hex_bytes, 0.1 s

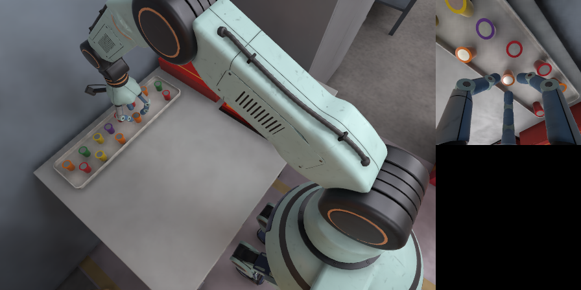R -278 682 487, 0 100 0, 40 0 92, 34, tips 0 -25 147, 22 13 147, -21 13 147. Base. Camera 1514, -1 88 47, 100 1 0

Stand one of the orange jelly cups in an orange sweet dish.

80080383A800800800C3E80080D7FA800800800800800800800800800
